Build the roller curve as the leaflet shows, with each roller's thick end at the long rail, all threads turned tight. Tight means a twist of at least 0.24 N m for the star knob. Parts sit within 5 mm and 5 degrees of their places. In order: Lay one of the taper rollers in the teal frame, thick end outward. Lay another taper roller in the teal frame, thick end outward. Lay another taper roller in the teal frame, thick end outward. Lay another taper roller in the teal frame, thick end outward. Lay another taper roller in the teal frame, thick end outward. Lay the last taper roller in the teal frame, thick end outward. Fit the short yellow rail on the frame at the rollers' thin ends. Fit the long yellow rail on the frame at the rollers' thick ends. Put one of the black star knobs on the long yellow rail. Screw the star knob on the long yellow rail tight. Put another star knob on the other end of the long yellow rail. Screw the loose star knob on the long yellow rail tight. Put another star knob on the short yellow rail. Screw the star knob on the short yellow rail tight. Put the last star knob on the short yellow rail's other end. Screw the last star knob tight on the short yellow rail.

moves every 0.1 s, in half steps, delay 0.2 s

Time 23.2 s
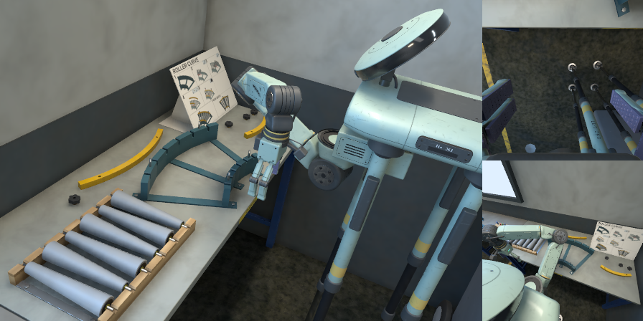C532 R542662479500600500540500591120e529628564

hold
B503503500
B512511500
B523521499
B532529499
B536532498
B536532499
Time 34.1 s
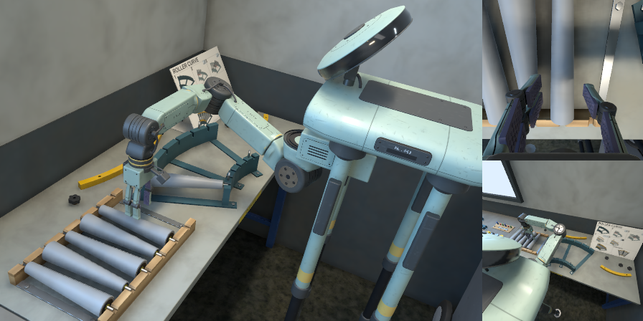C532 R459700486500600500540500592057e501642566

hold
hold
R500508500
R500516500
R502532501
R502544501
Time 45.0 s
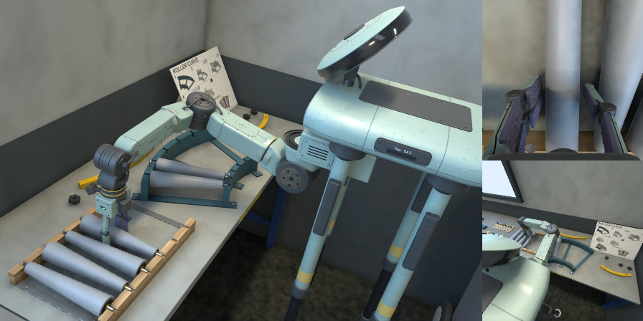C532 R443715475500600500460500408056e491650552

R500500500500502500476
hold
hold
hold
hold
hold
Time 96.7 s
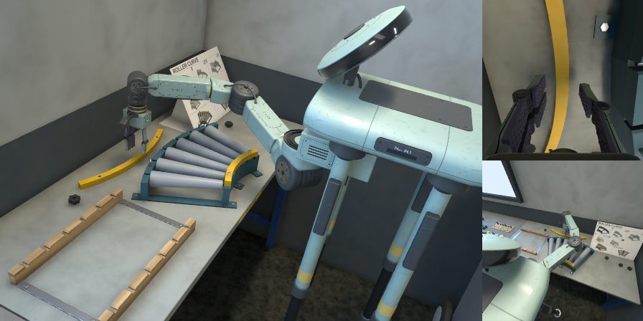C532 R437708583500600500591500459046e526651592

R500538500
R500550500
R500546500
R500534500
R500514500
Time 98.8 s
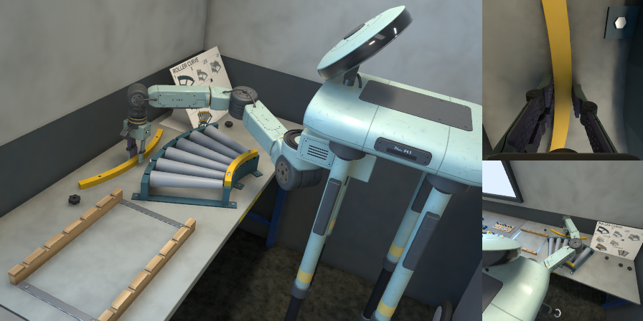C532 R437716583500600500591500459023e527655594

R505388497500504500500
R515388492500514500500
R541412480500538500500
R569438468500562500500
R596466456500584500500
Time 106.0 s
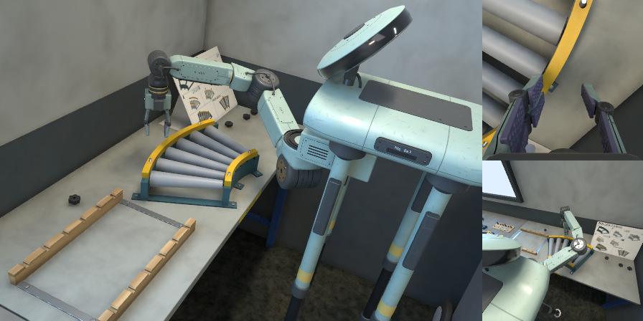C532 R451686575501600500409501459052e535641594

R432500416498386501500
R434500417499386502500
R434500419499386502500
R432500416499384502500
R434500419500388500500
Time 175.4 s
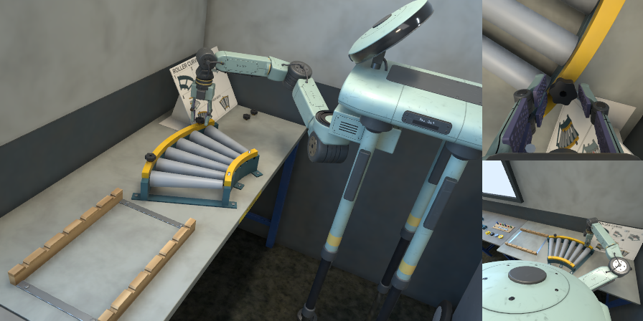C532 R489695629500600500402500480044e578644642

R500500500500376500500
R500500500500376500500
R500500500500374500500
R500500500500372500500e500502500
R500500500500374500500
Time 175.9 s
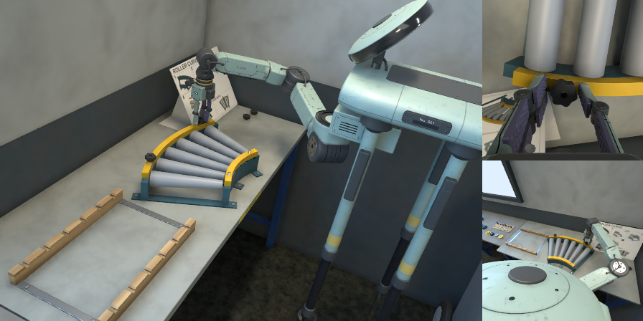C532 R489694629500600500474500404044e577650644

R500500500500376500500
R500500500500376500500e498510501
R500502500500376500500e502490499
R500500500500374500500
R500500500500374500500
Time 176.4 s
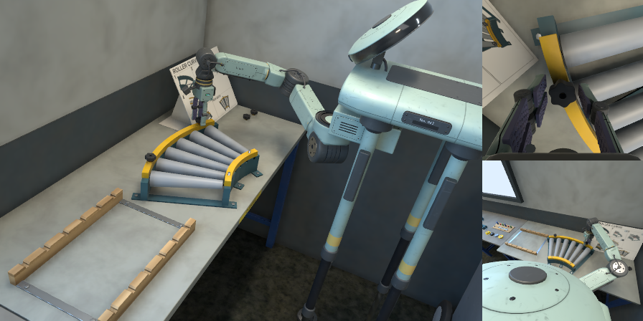C532 R489695629500600500566500425044e577650644

R500502500500374500500e500504500
R500500500500384500480e505486497
R500498500500424500500
R500498500500468500500
hold
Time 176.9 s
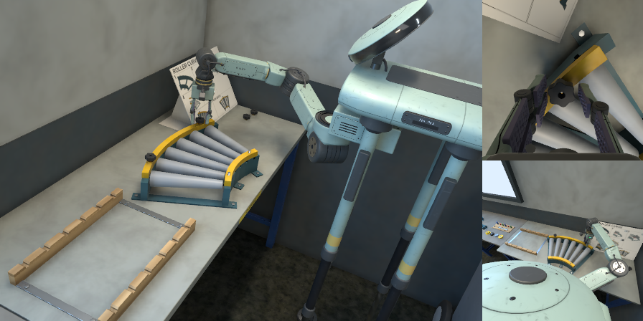C532 R489694629500600500599500513038e577649643

hold
R502500501500500500500
R502500501500508500500
R502500501500548500500
R502500501500590500500
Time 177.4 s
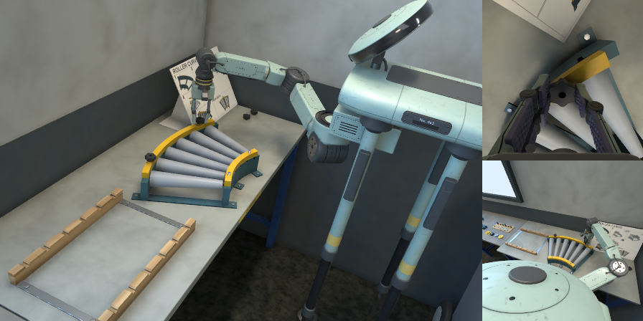C532 R489695629500600500599500512033e577649643

R502500501500614500500
R502500501500622500500
R502500501500624500500
R502500501500622500500
R502500501500620500500
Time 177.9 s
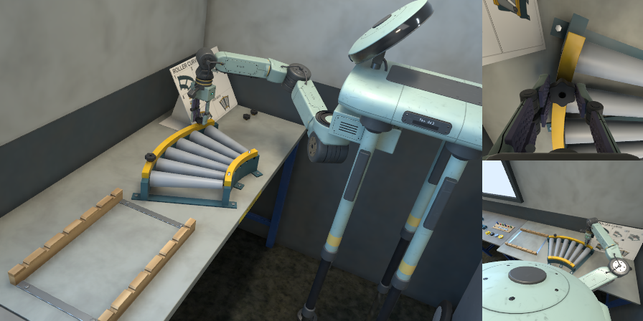C532 R489695629500600500571500430033e578644642

R502500501500624500500
R501500502500624500500e501488496
R501500502500624500500
R501500502500622500500e501494498
R501500502500620500500e499506502
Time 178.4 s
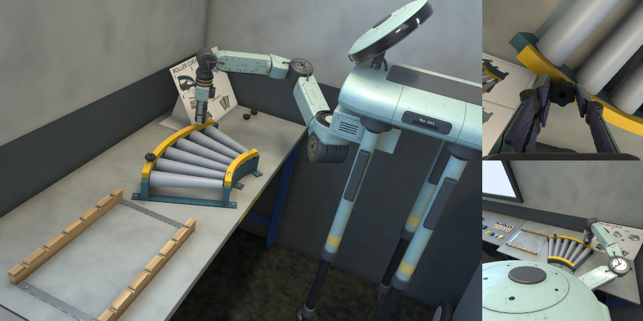C532 R489695629500600500474500403033e579639641

R501500502500622500500
R501500502500622500500e502496499
R503500503500624500500e501504502
R504500501500622500500
R504500501500620500500e501504502
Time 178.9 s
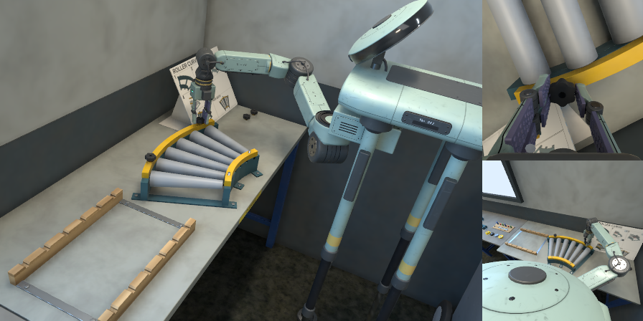C532 R489695629500600500401500484033e579640641

R504500501500618500500e501506502
R504500501500592500500
R504500501500564500500
R504500501500548500500
R504500501500544500500
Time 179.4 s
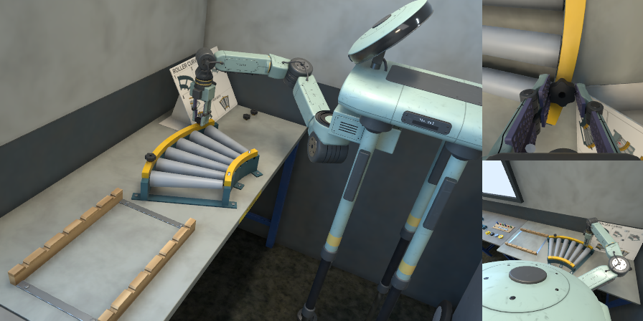C532 R489695629500600500417500555033e578639640

R504500501500544500500
R504500501500542500500
R504500501500530500500
R504500501500516500500
hold
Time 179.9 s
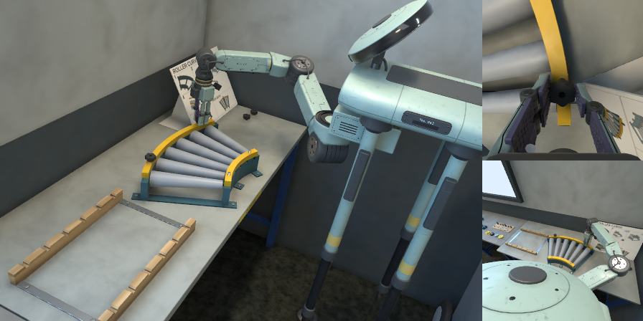C532 R489695629500600500437500578034e579637640

hold
R502500499502504501510
hold
R502500501500504500500
hold
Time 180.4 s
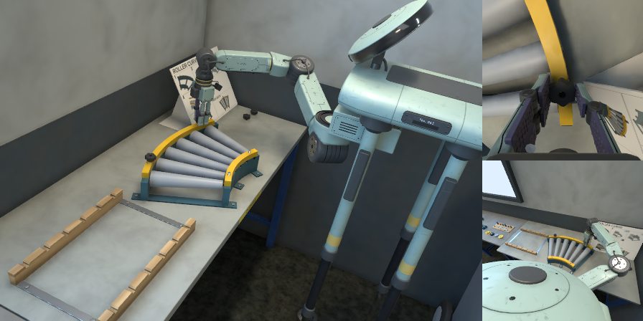C532 R489695629500600500439500579043e579636640

hold
hold
R501482498
R502464501500500500508
R505456505500494500500
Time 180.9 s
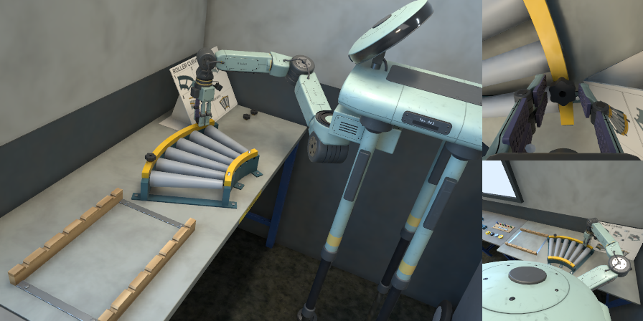C532 R489694629500600500440500580044e579636639

R510464515500482500500
R525480536500456500500
R541492560500430500500
R555500576500408500500
R561502586500396500500
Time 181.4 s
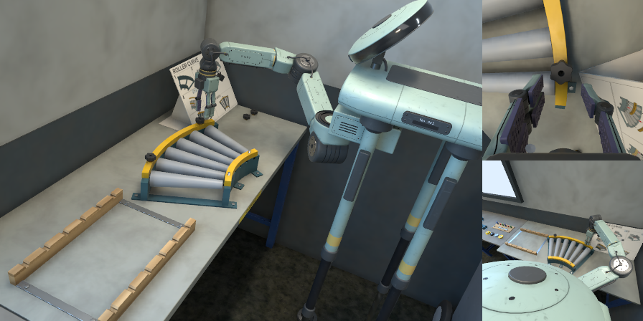C532 R494686636500600500420500560052e584635640

R564500591502390501500
R562500588502392501500
R562500588502390499500e546536515
R562502588501390498500
R562502588501392498500
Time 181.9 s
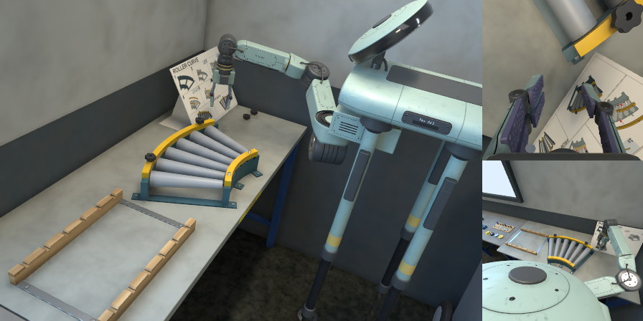C532 R512686661500600500408500461052e598644645

R563500586500392500500
R563500586502392501500
R562500588502392501500
R562502588502390499500
R561510586501392498500
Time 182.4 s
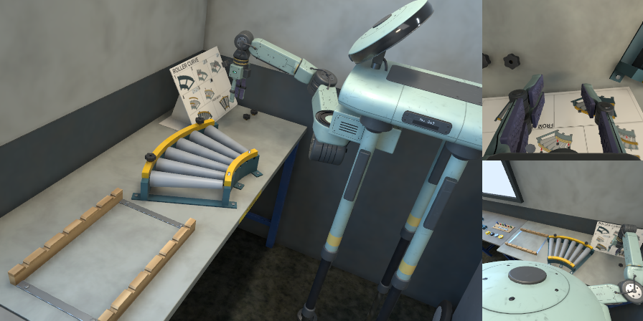C532 R528687683499600500478500402052e607650647

R556532580500398500500e517504499
R550558572502412501500e520514502
R536580550502438501500
R519590528502464501500
R507578510502484499500
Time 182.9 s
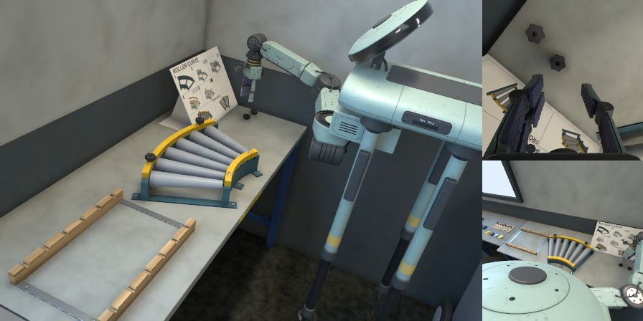C532 R541699700500600499549500413052e611655647

R501552502
R500524500500498500500
hold
hold
hold
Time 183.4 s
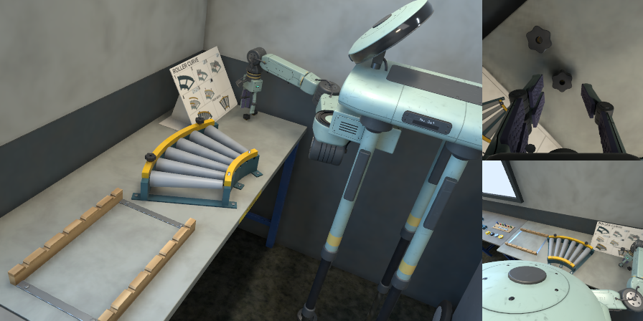C532 R541709701500600500553500415052e613661648

hold
R498510499
R498520499
R498538499
R498546499
R498544499
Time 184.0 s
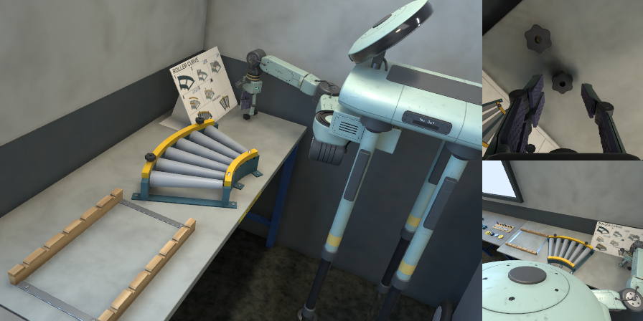C532 R541714701500600500553500415052e613662648

R500530500
R500516500
hold
hold
R500498500500500500472
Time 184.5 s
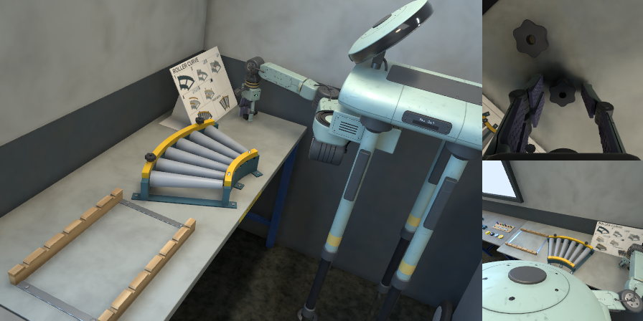C532 R541720701500600500553500415052e614666648

hold
hold
hold
hold
hold
hold
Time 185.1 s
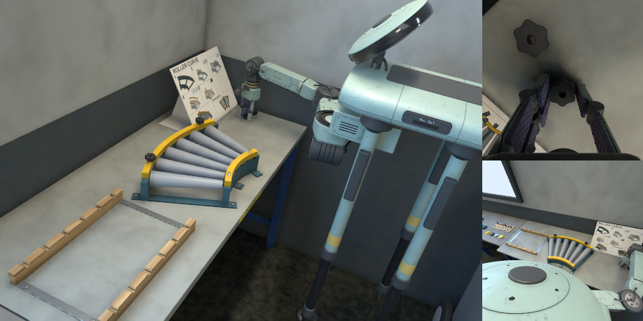C532 R541719701500600500553500415034e614666648

hold
hold
hold
R500482500
R500458500
R500424494502496501500
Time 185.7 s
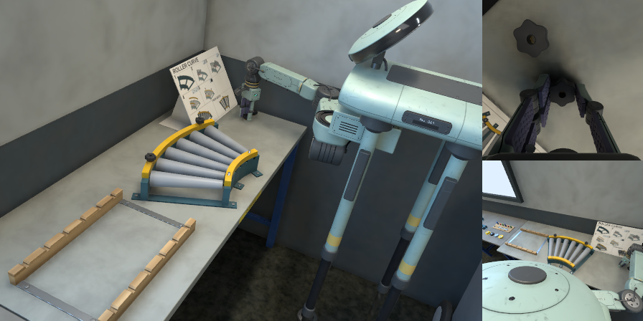C532 R541719701500600500553500415033e614665648

R501400484500488500500
R498384456500464500500
R498386425500440500500e526430482
R498408391500414500500e541438478
R501436373499400498500e543454479
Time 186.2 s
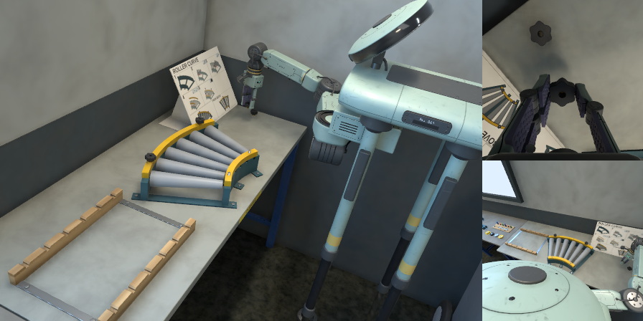C532 R540697695499600500567501426033e616652646

R499470363499392498500e546462478
R499490358498388499500e540482484
R499500358496388499500e531504492
R499502363496390499500e521500493
R498502360496390499500e513486491
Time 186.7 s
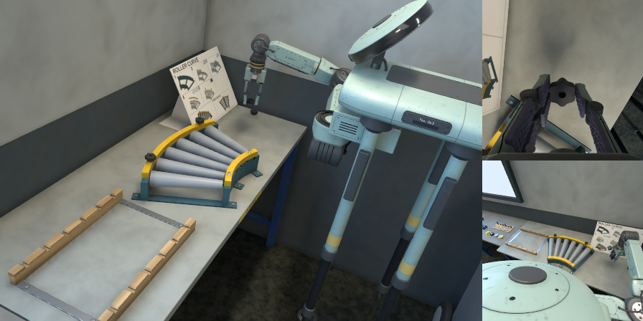C532 R540685659499600501599500515033e627645642

R499502358498390499500
R499502358498390499500
R497504358498388499500
R498502360499390498500
R497502358498388499500e434520521
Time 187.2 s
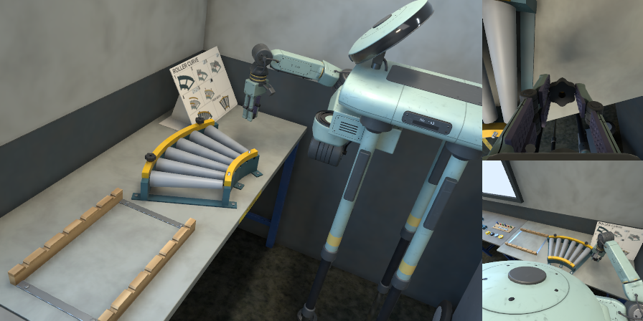C532 R540685627500600501553499585033e625646642

R498500360496390499500e420514519
R498502366496394499500e406516517
R499508385498410499500e409516514
R498516412498430499500e421514507
R498526449498460499500
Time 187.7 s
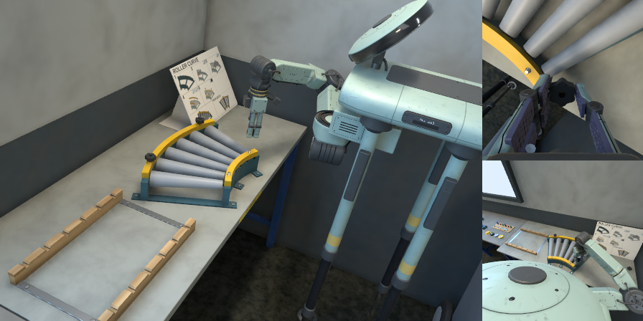C532 R539686593500600501462499593033e605649647

R500532479498484499500
R500524494498496499500
R501510498
hold
hold
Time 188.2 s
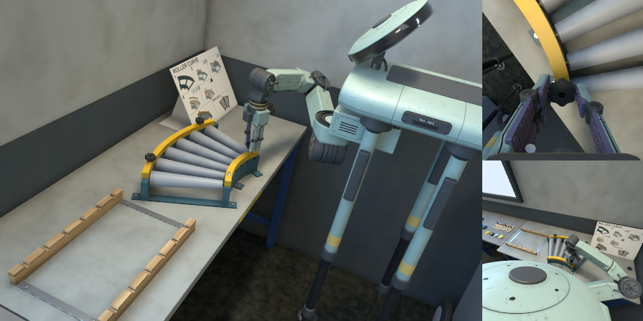C532 R539691584500600500440500580033e599652647

R499500502
R499500504
hold
hold
R500504500
R500506500
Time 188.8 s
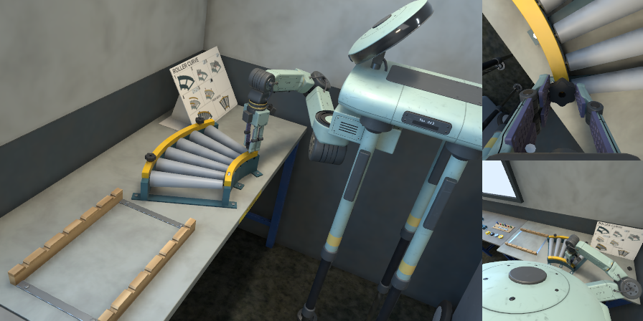C532 R539691584500600500441500580033e599653648

R500510500
R500510500
R500508500
R500504500
R500502500
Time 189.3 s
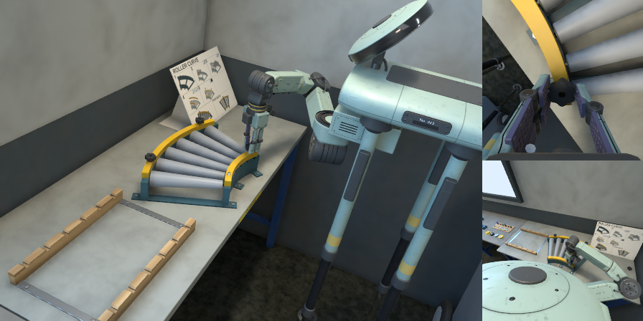C532 R539694584501600500440500580033e599654648

hold
hold
R500502500499550502500e519472493
R500502500499598502500
R500502500500624500500e540424478
R500502500500624500500
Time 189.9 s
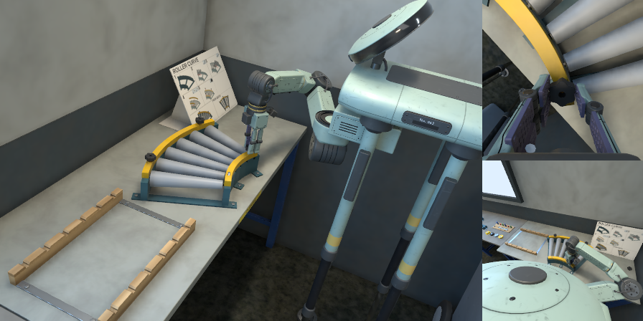C532 R539694584500600500479500598033e603649647

R500502500500628500500e525446478
R498502499500628500500e509480492
R498502499500628500500e504488495
R498502501500626500500e501494498
R498502501500624500500e498502501
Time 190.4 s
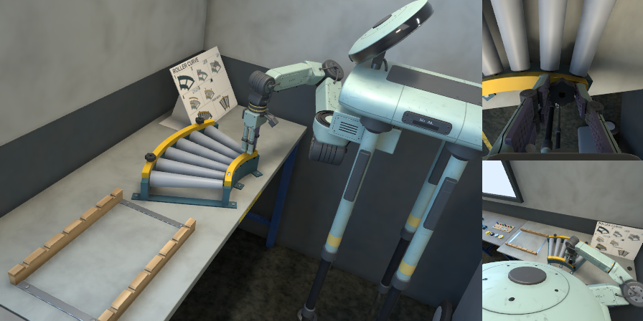C532 R539694584500600500572500570033e608638643

R498502501500626500500e498504501
R498500501500628500500e498504501
R499500502500628500500e501496496
R499500502500626500500e502500501
R499500502500628500500e498504501
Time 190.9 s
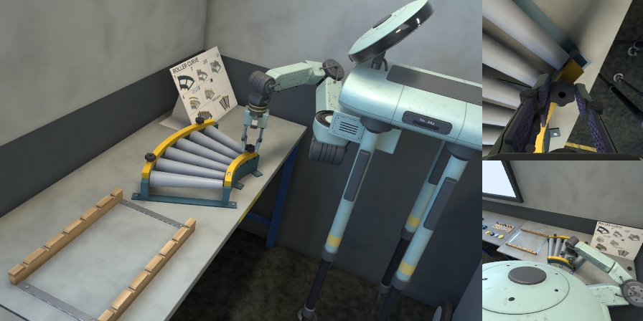C532 R539694584500600500595500467033e608637643

R499500502500626500500e498502501
R499500502500626500500e500500500
R499500502500624500500e499502502
R499500502500626500500e501506504
R501500502500628500500e499504502
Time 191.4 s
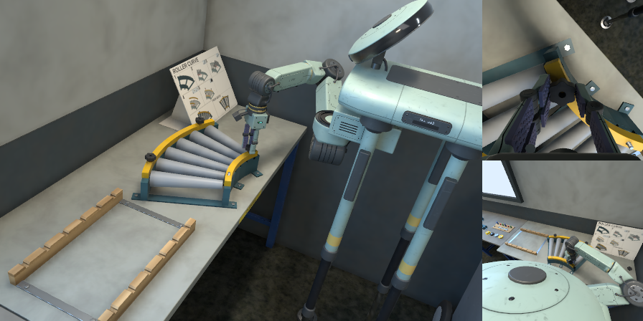C532 R539694584500600500502500400033e608637643

R501500502500628500500e499506502
R501500502500626500500e504498499
R501500502500628500500e504498499
R502500501500628500500e499504502
R502500501500624500500e501504502
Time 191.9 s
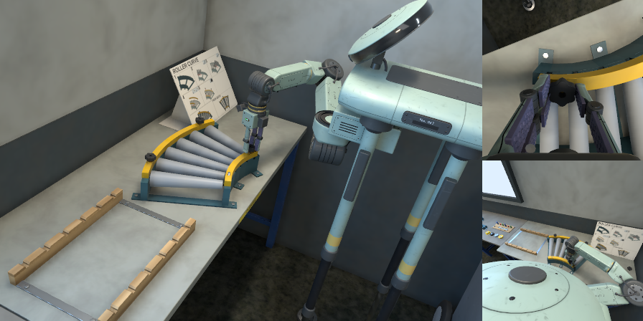C532 R539694584500600500411500455033e608637642

R502500501500624500500e510486494
R502498501500618500500
R500498500500576500500
R500498500500532500500
hold
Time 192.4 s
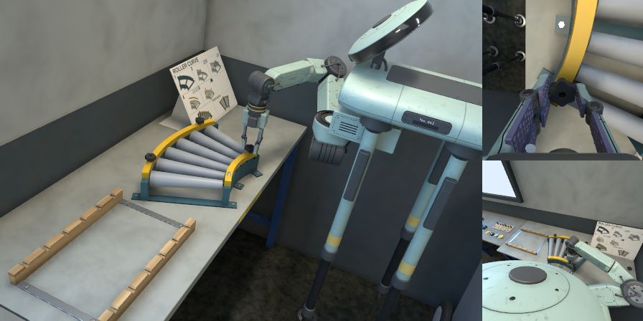C532 R539694584500600500408500539033e610631640

hold
R500498500499500502510
hold
R500498500500500500500
hold
R500502500500492500500
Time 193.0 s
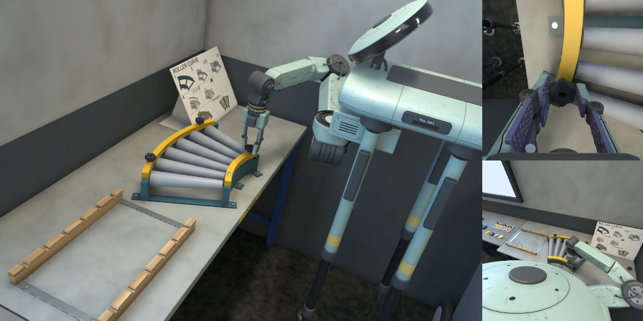C532 R539694584500600500409500542040e611631639

R500502500500452500500e486536519
R500500500500406500500
R500500500500380500500
R500500500500376500500e463578529
R500500500500376500500e469562520
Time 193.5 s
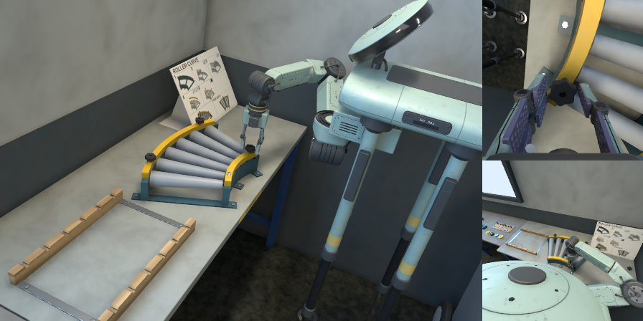C532 R539694584500600500401500489044e606641644

R500500500500376500500e483528508
R500500500502376501500e496502501
R501500498502374501500e502494501
R500502500500376500500e502500501
R500500500500374500500e498506501
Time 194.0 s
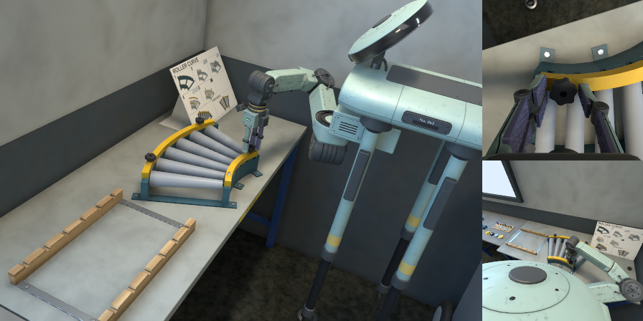C532 R539694584500600500454500411044e602649647

R500500500500374500500e501504502
R500500500500374500500e505492497
R500500500500374500500e503492497
R500500500500376500500e498504501
R500500500500376500500e498504501
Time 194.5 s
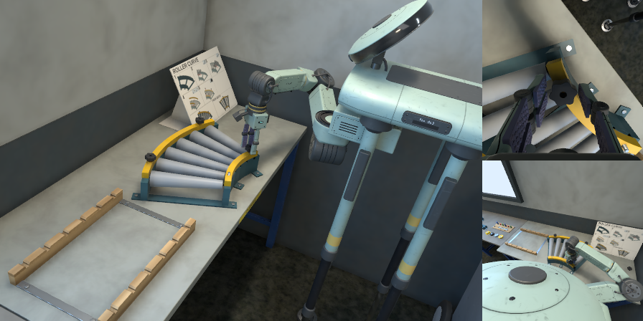C532 R539694584500600500558500419044e603648646

R500500500500374500500e500500500
R500500500500374500500e498506501
R500500500500374500500e498506501
R500500500500374500500e502496499
R500500500500374500500e505490497
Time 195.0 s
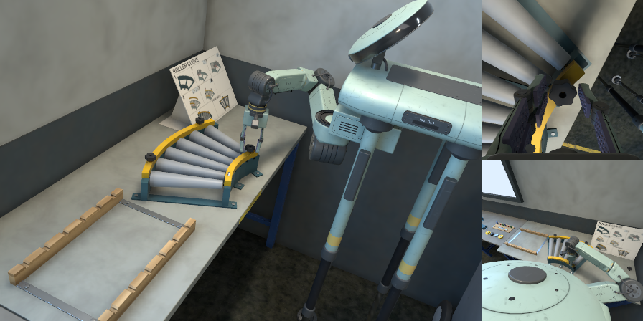C532 R539694584500600500599500514044e602650647

R500500500500376500500e498500499
R500500500500374500500e496504501
R500500500500374500500e498500499
R500500500500384500480e495510503
R500500500500426500500
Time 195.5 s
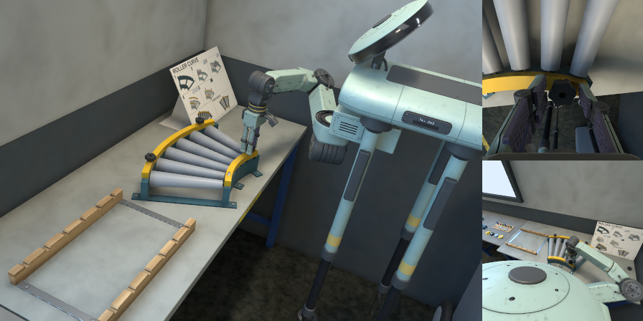C532 R539694584500600500532500595044e602649647

R500500500500468500500
hold
hold
R500500500500500500500
R500500500500508500500
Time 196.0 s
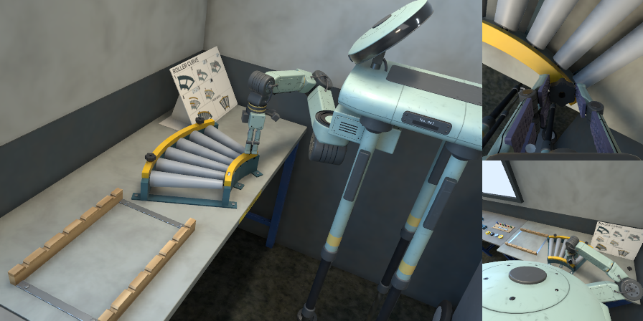C532 R539694584500600500488500599034e601652647

R500500500500550500500
R500500500500596500500e532440484
R500500500500622500500
R500500500500626500500
R500500500500628500500e519460483
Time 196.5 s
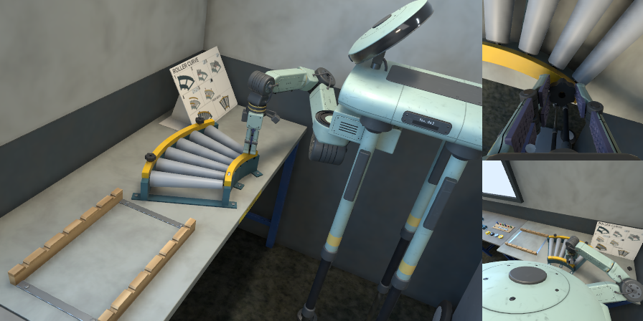C532 R539694584500600500531500595033e606642645

R500500500500628500500e505490495
R500500500500630500500e498504501
R500500500500628500500e498504501
R498500499500628500500e495506503
R498500499500628500500e501494498
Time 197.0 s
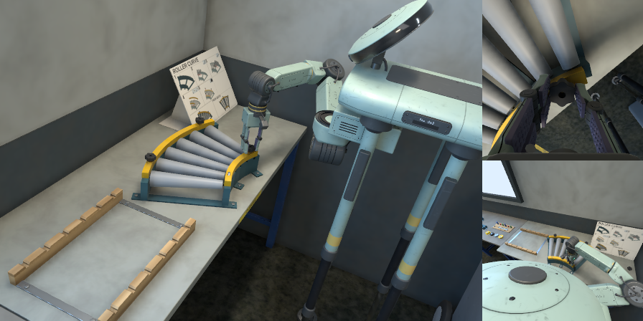C532 R539694584500600500599500514033e608637643

R498500501500626500500e501494498
R499500502500630500500e496502499
R499500502500630500500e500502500
R499500502500630500500e502500501
R499500502500630500500e500500500
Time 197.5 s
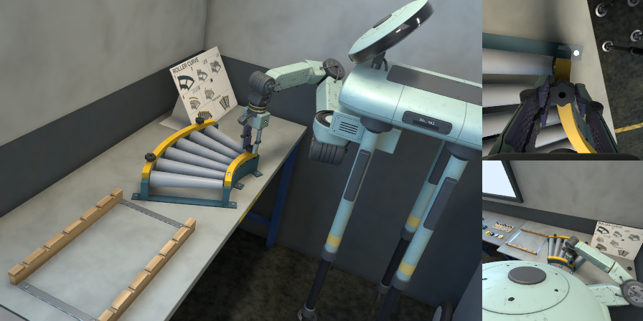C532 R539694584500600500546500411033e608637642

R499500502500628500500e499502502
R499500502500628500500e500500500
R499500502500626500500e499504502
R499500502500628500500e504496499
R499500502500626500500e504496499
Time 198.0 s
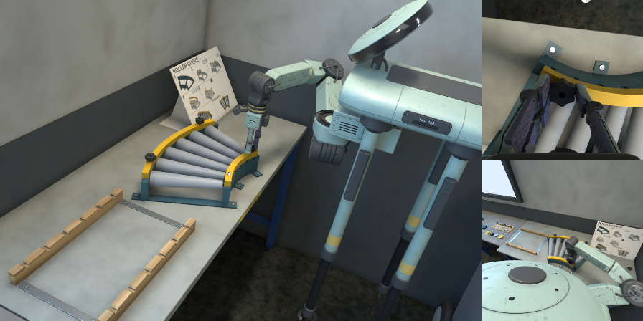C532 R539694584500600500439500421033e608637642

R499500502500626500500e502502501
R501500502500628500500e502504501
R501500502500628500500e510486493
R501500502500622500510
R501500502500578500500e518464482
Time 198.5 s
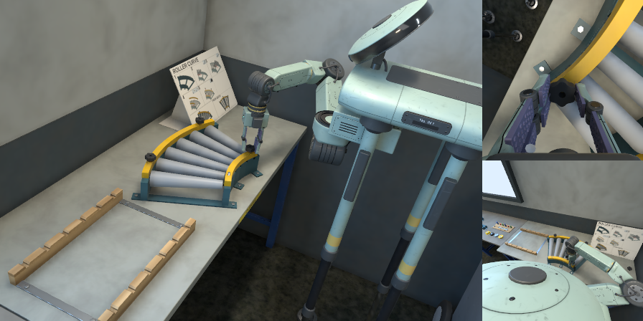C532 R539694584500600500402500520033e608636642

hold
R500500500500506500500
hold
hold
R500500500500450500500
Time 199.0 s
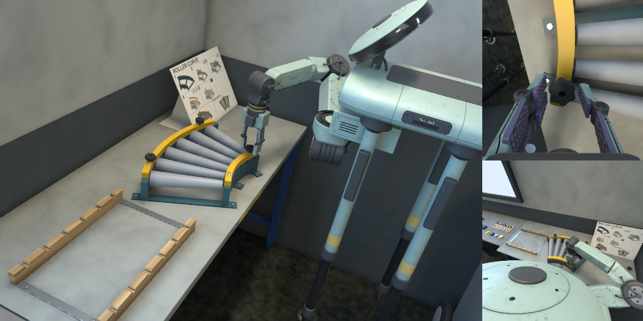C532 R539694584500600500415500552044e611631639

R500500500500400500500
R500500500500374500500e465580536
R500500500500376500500
R500500500500372500500e469562520
R500502500500372500500e479536509
